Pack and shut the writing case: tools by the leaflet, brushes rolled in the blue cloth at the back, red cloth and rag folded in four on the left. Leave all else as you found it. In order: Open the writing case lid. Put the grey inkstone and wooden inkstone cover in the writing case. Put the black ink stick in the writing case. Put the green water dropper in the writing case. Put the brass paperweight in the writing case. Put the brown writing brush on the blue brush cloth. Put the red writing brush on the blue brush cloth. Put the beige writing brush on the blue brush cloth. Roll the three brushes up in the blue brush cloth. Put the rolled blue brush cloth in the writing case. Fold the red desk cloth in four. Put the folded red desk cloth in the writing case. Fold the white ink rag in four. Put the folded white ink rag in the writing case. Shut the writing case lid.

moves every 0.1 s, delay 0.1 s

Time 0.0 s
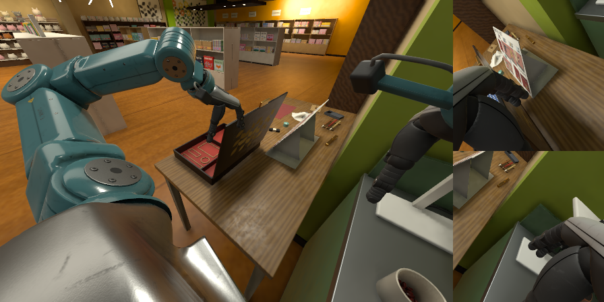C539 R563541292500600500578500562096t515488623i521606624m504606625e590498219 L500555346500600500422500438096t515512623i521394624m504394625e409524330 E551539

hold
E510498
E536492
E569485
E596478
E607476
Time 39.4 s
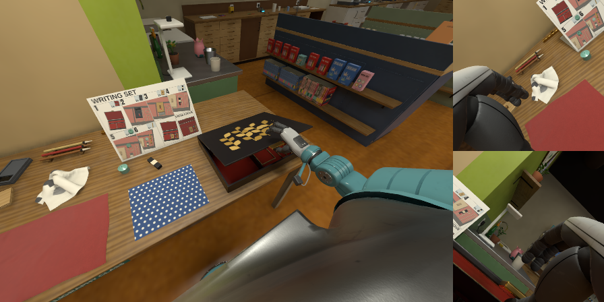C549 R543597355462567564465426558049t515515624i521580625m504579625e607584249 L385552248500600500552500415096t515512623i521394624m505393626e389521156 E468549

R498497502
Rt500501501
hold
hold
R498494503499500500500t500501500i500495500m500495500
R497488506498500499500
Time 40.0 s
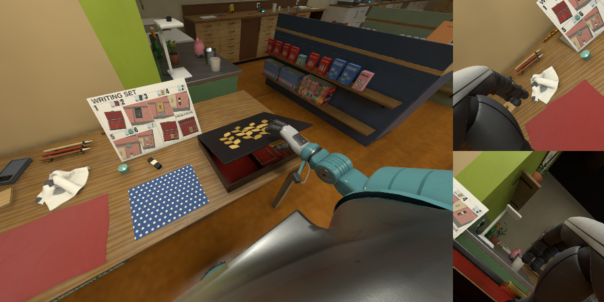C549 R543596356462567564465426558050t515514625i521580625m504579625e607585250 L385552248500600500552500415096t515512623i521394624m505393626e389521156 E468549

R495483509497500498500t500501500i500495500m500495500
R494480511497500498500t501504500i500498500m500500499
R492478513497500499500t501517497i500492498m500497499
R492477515497500499500t503531493i499484496m500493498
R491477515497500498500t503536489i499479494m500490498
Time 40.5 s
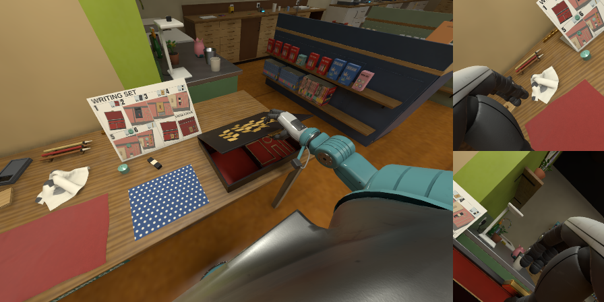C549 R540586361464571560464430561036t515521624i521570624m504573624e607586259 L385552248500600500552500415096t515512623i521394624m505393626e389521156 E468549

R490477515497500498500t502522493i500489497m500494498
R490478516497500498500t499482505i501513504m500504502
R490479516497500498500t499475506i501517504
R489480517497500498500t499474505
R489480518497500498500t499485501i500504501
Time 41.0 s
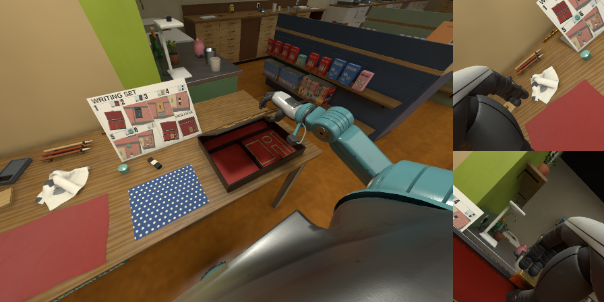C549 R535575369466576556461435565037t515520625i521572625m504571625e607584278 L385552248500600500552500415096t515512623i521394624m505393626e389521156 E468549

R489481519497500499500i500499500
R489482519497500499500t499500500
R488482520498500498500t500504500
R488483520498500498500t500507500
R488484520497500498500t501509500
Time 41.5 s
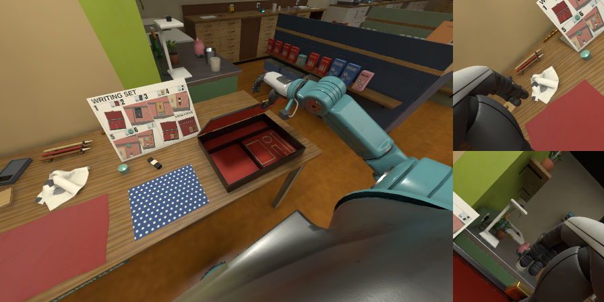C549 R529565379469580552459439568047t514510625i521573626m504572625e606575297 L385552248500600500552500415096t515512623i521394624m505393626e389521156 E468549

R488485521497500498500t501510499
R487485522497500499500t501510499
R487487522497500499500t501509499
R487487522498500499500t501508499
R486488523498500498500
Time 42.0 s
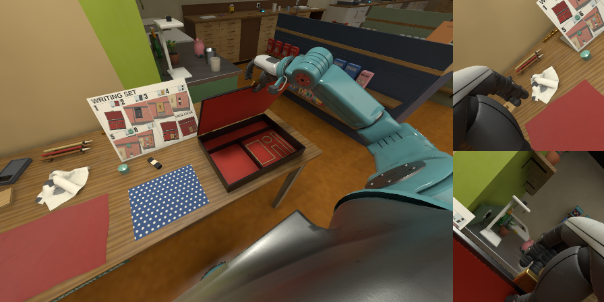C549 R522558390472584547457445572037t515520624i521573626m504572625e602563312 L385552248500600500552500415096t515512623i521394624m505393626e389521156 E468549

R485489523498500499500
R485489523498500499500
R486490523497500499500
R485491523497500498500
R485493524498500498500
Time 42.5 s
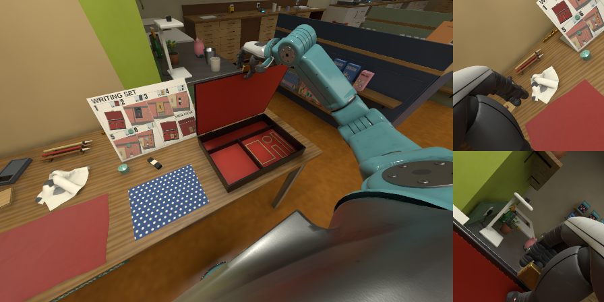C549 R515553403474587542456450575034t515523624i521573626m504572625e589561324 L385552248500600500552500415096t515512623i521394624m505393626e389521156 E468549

R485495524498500498500t500501500
R485496524498500499500
R485497524498500499500
R486498524498500498500t500499500
R486498524497500498500
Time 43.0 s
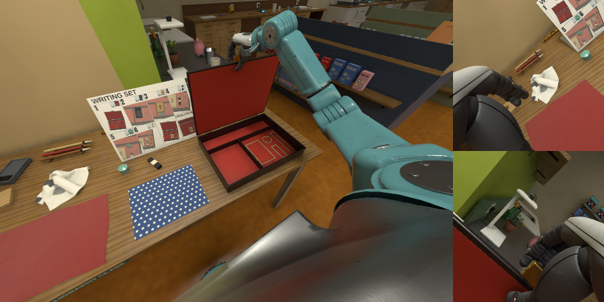C549 R507550415477589538454455577034t515523624i521573626m504572625e573558333 L385552248500600500552500415096t515512623i521394624m505393626e389521156 E468549

R485499525497500498500
R485500524498500499500t500499500
R486501522498500499500
R488502520
R491502516499501499500
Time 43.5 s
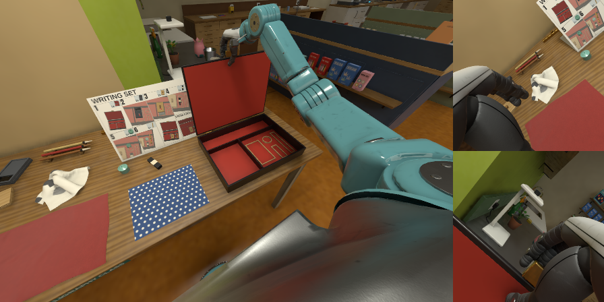C549 R500550427479592533452461579036t515522624i521573626m504572625e557549338 L385552248500600500552500415096t515512623i521394624m505393626e389521156 E468549

R493502512499501499500
hold
R499501502
hold
hold
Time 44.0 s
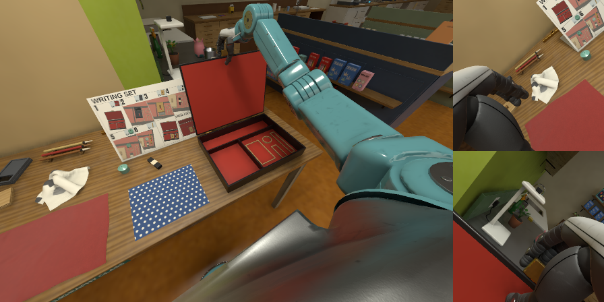C549 R498551432480593532453462580036t515522624i521573626m504572625e550544339 L385552248500600500552500415096t515512623i521394624m505393626e389521156 E468549

hold
Rt500499500m500501500
R500500500t500493500i500506500m500507500
R499500501t500488500i500513499m500512500
R499499502t500484500i500518499m500516500
R499499502t500483500i500516500m500516500
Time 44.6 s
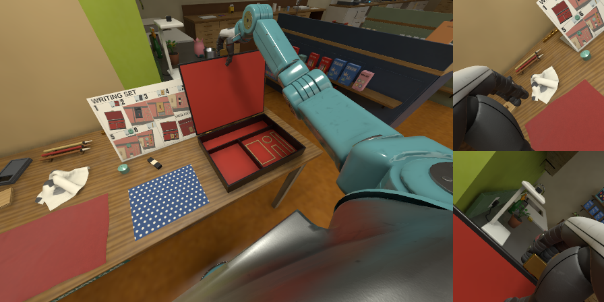C549 R497551432480593532453462580053t515514624i521582625m504581625e549544339 L385552248500600500552500415096t515512623i521394624m505393626e389521156 E468549

R498499502
R498500502
R498500503
R499499503
R499499502
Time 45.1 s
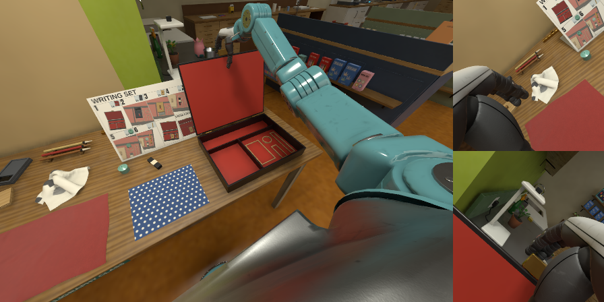C549 R497551433480593532453462580080t515499624i521595625m504594625e548543339 L385552248500600500552500415096t515512623i521394624m505393626e389521156 E468549

R499499502
R499500502
R499500502
hold
hold
